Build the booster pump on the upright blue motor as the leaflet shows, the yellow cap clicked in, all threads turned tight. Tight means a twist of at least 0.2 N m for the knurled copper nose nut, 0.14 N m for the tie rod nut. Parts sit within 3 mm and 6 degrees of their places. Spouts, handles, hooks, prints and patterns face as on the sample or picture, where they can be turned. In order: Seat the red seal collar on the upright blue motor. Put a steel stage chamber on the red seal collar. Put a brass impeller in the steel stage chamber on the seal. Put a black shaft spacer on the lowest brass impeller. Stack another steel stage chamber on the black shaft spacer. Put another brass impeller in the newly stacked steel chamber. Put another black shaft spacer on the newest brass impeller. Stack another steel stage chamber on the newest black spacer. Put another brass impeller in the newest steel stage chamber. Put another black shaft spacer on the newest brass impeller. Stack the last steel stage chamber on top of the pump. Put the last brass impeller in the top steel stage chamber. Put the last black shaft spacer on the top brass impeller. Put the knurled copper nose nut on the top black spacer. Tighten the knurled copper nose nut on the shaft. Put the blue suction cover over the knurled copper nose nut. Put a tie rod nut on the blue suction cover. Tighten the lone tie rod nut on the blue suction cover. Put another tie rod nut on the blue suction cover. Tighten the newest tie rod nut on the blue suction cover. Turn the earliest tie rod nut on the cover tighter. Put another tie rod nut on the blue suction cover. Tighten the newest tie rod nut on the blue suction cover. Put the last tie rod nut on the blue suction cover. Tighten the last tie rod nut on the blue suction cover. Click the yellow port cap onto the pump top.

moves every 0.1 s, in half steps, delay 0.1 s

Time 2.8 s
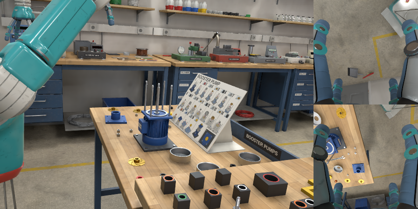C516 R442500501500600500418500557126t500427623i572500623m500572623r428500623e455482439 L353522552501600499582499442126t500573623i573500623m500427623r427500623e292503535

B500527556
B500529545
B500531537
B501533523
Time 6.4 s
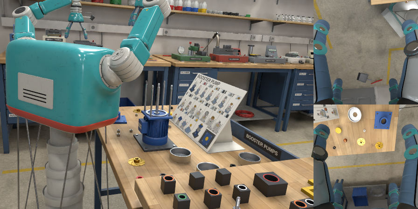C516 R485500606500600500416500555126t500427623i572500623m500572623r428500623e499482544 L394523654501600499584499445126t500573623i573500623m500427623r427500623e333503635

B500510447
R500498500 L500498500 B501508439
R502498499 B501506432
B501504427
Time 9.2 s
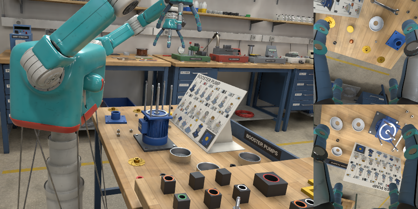C516 R518500506500600500507500600126t500427623i572500623m500572623r428500623e471482464 L517523610499600499493499400126t500573623i573500623m500427623r427500623e471503653

hold
hold
hold
R494516492t500504500i496500500m500496500r504500500 L490504491500484500500e490490502 B500500500
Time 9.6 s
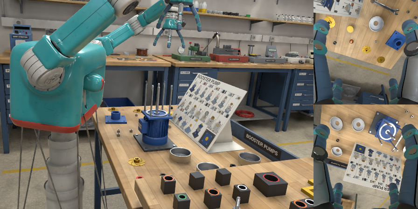C516 R518500507500600500507500600126t500427623i572500623m500572623r428500623e471482464 L517523610499600499493499400126t500573623i573500623m500427623r427500623e471503653

R489534483t500512500i488500500m500488500r512500500 L482510482500466500500e484486504
R482546471 L471514471502452499500
R485562478500498500500t500510499i490500499m500490499r510500499 L468520474500440500500
R486570477t500507499i490500499m500490499r510500499 L466526475500434500500
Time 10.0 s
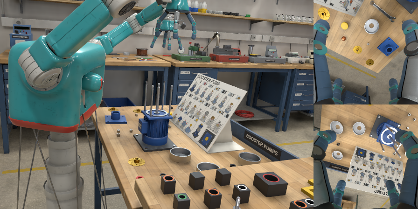C516 R516511502500600500507500600107t500439623i560500623m500560623r440500623e471484451 L512527604499600500526500404126t500573623i573500623m500427623r427500623e468501654

R479568470500498500500t500506500i489500500m500489500r511500500 L463522468500434500500
R476568462t500505500i488500500m500488500r512500500e496520437 L465522462500436500500
R480570463t500506500i487500500m500487500r513500500e494520442 L470524463500436500500
R482572466t500507500i488500500m500488500r512500500e494522444 L470524465500434500500e496488495
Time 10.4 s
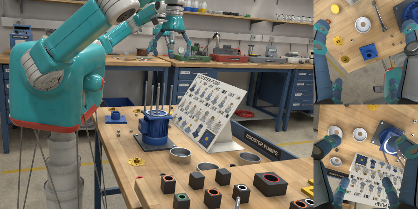C516 R512525496501600500506500600090t500446623i549500623m500549623r451500623e472487440 L506532598500600500564500423126t500573623i573500623m500427623r427500623e467501655

R481572464t500508500i488500500m500488500r512500500e494524448 L468524463500434500500e497486493
R479570465t500508500i488500500m500488500r512500500e494526453 L466522464500436500500
R480572467t500508500i488500500m500488500r512500500e494528455 L467524466500434500500
R480572467t500511500i495500500m500495500r505500500e493528457 L469524465500434500500
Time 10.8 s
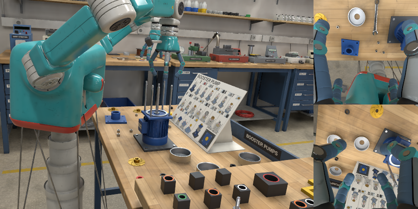C516 R508543488500600500506500600064t500456623i534500623m500534623r466500623e470494426 L498538590500600500595500469126t500573623i573500623m500427623r427500623e467498653

R480572467501498502500t500512500i495500500m500495500r505500500e492526460 L468524463500434500500
R480572467t500512500i496500500m500496500r504500500 L467522466500436500500
R482572466t500502500i495500499m500495499r505500499 L468522470500438500500
R482572466t500510497i481500494m500481494r519500494 L475518476500450500500
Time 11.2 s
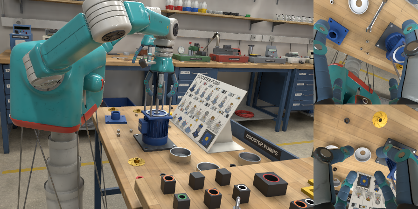C516 R505560480500600500505500600046t500469623i528500623m500528623r472500623e469500418 L492544582500600501599500516126t500573623i573500623m500427623r427500623e468495650

R482570466t500502499i497500499m500497499r503500499 L482512482500464500500
R480570467499498498500t500511497i488500496m500488496r512500496 L489504489498480501500
R480572467t500500502i508500503m500508503r492500503e491526473
R480572467
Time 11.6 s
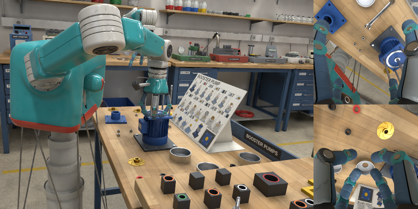C516 R501574474500600500504500600030t500475621i519500620m500519620r481500620e467506412 L489546580500600500594500533126t500573623i573500623m500427623r427500623e469494649

R482572466i509500503m500509503r491500503
R481572464
R482570466500498500500
R480570467
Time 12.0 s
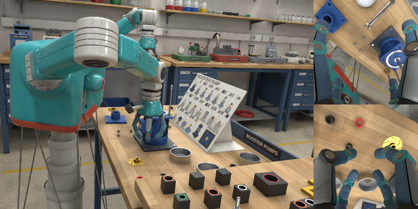C516 R497593466500600500504500600041t500473623i527500623m500527623r473500623e465514406 L489546580500600500594500533126t500573623i573500623m500427623r427500623e469494649

R481568469e493530483
R483564470e495526487
R484558472
R486548476
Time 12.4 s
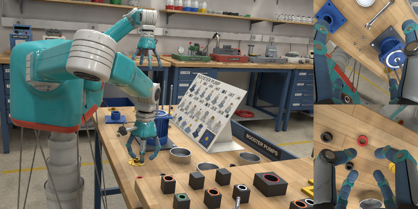C516 R494607459500600500504500600041t500472623i527500623m500527623r473500623e464521402 L489546580500600500595500533126t500573623i573500623m500427623r427500623e469494649

R489536483 L498498501
R494518492
hold
hold
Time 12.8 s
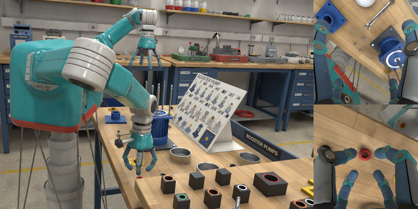C516 R492613457500600500504500600041t500472623i527500623m500527623r473500623e463524401 L489546580500600500595500533126t500573623i573500623m500427623r427500623e469494649

hold
hold
hold
R498494501 L497496499
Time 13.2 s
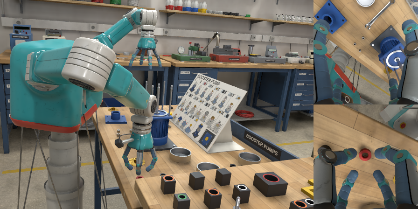C516 R493612457500600500504500600041t500472623i527500623m500527623r473500623e463524401 L489546580500600500595500533126t500573623i573500623m500427623r427500623e469494649

hold
hold
hold
hold
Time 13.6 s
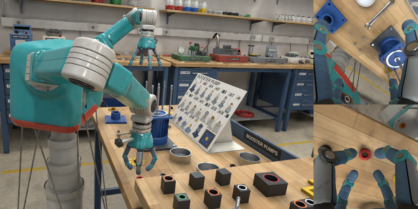C516 R492612457500600500504500600041t500472623i527500623m500527623r473500623e463523401 L489546580500600500595500533126t500573623i573500623m500427623r427500623e469494649

R503500501
R503504503
R503506503
R504506500
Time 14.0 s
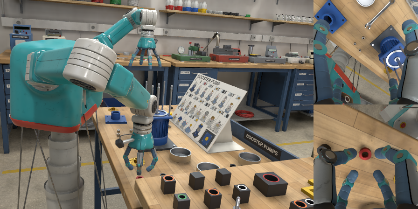C516 R493613457500600500504500600041t500472623i527500623m500527623r473500623e464524401 L489546580500600500595500533126t500573623i573500623m500427623r427500623e469494649

R503508501 L498496501
R500510500
R498508501
R498508501500498500500
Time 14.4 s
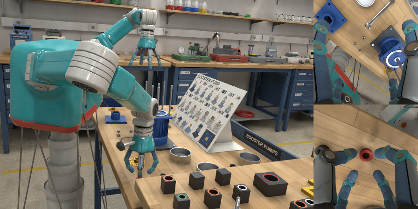C516 R494615457500600500504500600041t500472623i527500623m500527623r473500623e465526402 L489546580500600500595500533126t500573623i573500623m500427623r427500623e469494649

R498510501
R498510501
R499508498
R499508498
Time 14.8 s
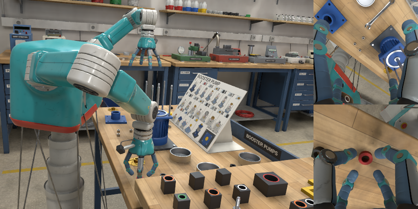C516 R494618457500600500503500600041t500472623i527500623m500527623r473500623e466527402 L489546580500600500595500533126t500573623i573500623m500427623r427500623e469494649

R498508501
R498508501
R498508501
R498508501
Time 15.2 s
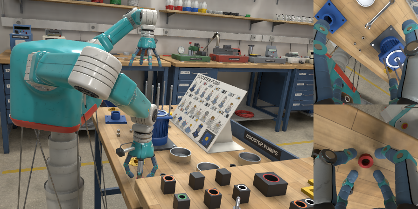C516 R494620457500600500503500600041t500472623i527500623m500527623r473500623e466529402 L489546580500600500595500533126t500573623i573500623m500427623r427500623e469494649

R500508500
R500510500
R498498501
hold
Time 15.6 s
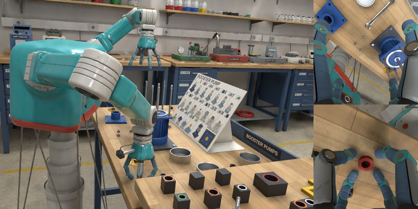C516 R494621457500600500503500600041t500473623i527500623m500527623r473500623e467529402 L489546580500600500595500533126t500573623i573500623m500427623r427500623e469494649

R500498500r499500500
hold
hold
hold
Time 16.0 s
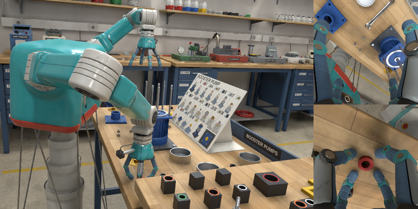C516 R494621457500600500503500600041t500473623i528500623m500527623r472500623e467529402 L489546580500600500595500533126t500573623i573500623m500427623r427500623e469494649

Rt500503500i497500500m500498500r502500500
Rt500512500i489500500m500489500r511500500
Rt500513500i488500500m500488500r512500500
Rt500513500i487500500m500488500r512500500
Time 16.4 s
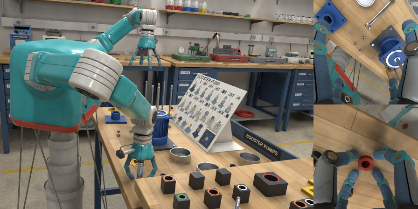C516 R494621457500600500503500600031t500479624i523500624m500523624r477500623e466529402 L489546580500600500595500533126t500573623i573500623m500427623r427500623e469494649

Rt500506500i494500500m500494500r508500500
Rt500503499i498500499m500497499r501500499
Rt500508495i489500494m500488494r510500495
Rt500515491i479500488m500479488r519500489
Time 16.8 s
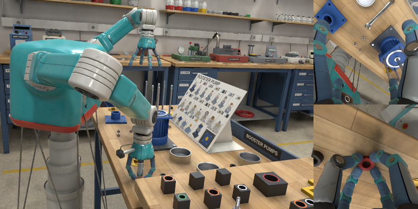C516 R494621457500600500503500600021t500484624i517500624m500519624r483500623e466529402 L489546580500600500595500533126t500573623i573500623m500427623r427500623e469494649

Rt500520488i473500483m500472482r526500484
hold
R497498499t500517490m500472483r523500485
Rr522500486
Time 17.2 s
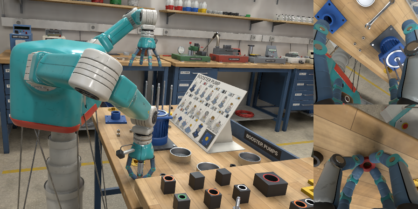C516 R494621457500600500503500600019t500487623i516500623m500519624r486500622e466529402 L489546580500600500595500533126t500573623i573500623m500427623r427500623e469494649

hold
R500496500
R501476502
R500450506i474501484r521501487
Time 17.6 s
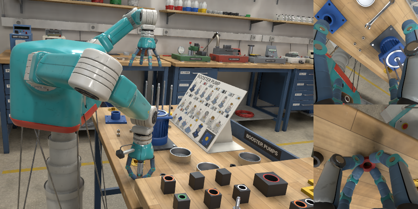C516 R494620457500600500503500600019t500487623i517500623m500519624r486500622e466528402 L489546580500600500595500533126t500573623i573500623m500427623r427500623e469494649

R502424514
R504406524500498500500
R504398537501494502500i474501484m501472483r521501488
R507400545501494502500i474501484m501472483r521501488e509450527
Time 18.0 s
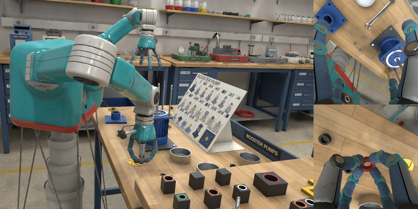C516 R494604461500600500502500600019t500487623i517500623m500519624r486500622e464522402 L489546580500600500595500533126t500573623i573500623m500427623r427500623e469494649

R509404555500492500500i474502484m501472483r521502488e516450534
R510410561500492500500i474502484m501472483r521502487e521456541
R510414567500492500500i474502484m501472483r521502487
R510418572500490500500i474502483m501472482r521502487
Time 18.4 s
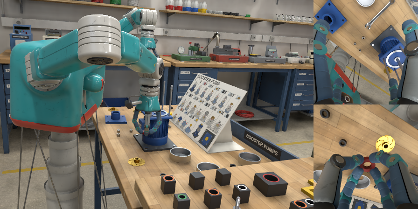C516 R496584473500600500496500600019t500487623i516500623m500519624r486500622e467511409 L489546580500600500595500533126t500573623i573500623m500427623r427500623e469494649

R511420575500490500500i474502483m502472482r521502487
R512424577500490500500i474502483m502472482r521502487
R512428582500490500500i474502483m502472482r521502487e526462569
R513430583500490500500i474502483m502472482r521503487
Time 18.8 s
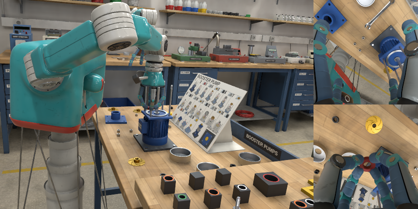C516 R499567490500600500488500599019t500487623i516500623m500519624r486500622e473504421 L489546580500600500595500533126t500573623i573500623m500427623r427500623e469494649

R513434585500488500500i474503483m502472482r521503487
R512438588502488499500i474503483m502471482r521503487
R513442590502488499500t501516491i474503483m502471482r521503487
R515446593500488500500i474503483m502471482r521503487e514480592
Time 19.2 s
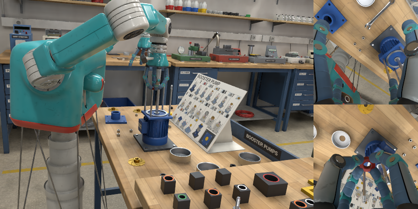C516 R502552511499600500478500598019t500487623i516500623m500519624r486500622e480497443 L489546580500600500595500533126t500573623i573500623m500427623r427500623e469494649

R513454596500488500500t501516491i474503483m502471482r521503487e510484598
R513464594499488498500t501516491i474503483m502471482r521503487e506492595
R510484576501488497500t501516491i474503483m502471482r521503488e506502578
R507504553502492499500t501516491i474503483m502471482r521503488
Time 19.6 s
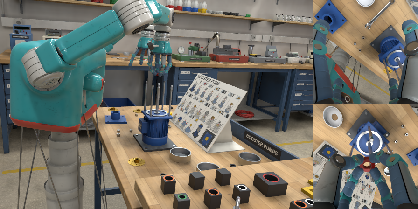C516 R505545529499600499470500595019t500487623i516500623m500519624r486500622e481494459 L489546580500600500595500533126t500573623i573500623m500427623r427500623e469494649

R504508526t501516491i474503483m503471482r521504488
R501502508i474503483m503471481r521504487
Rt501515491i474504483m503471481r521504487
Rt501515491i474504483m503471481r520504488
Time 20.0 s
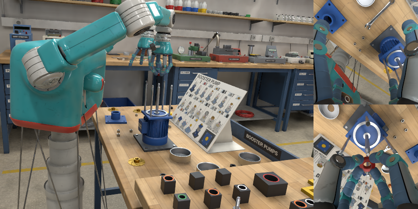C516 R506546534499600500468500595019t500487623i516500623m500518624r486500622e482496466 L489546580500600500595500533126t500573623i573500623m500427623r427500623e469494649

Rt501515491i474504483m503471481r520504488
R498510501t501515491i474504483m503471481r520504488
R499526503499498498500i474504483m503471481r520504488
R498534505i474504483m503471481r520504488
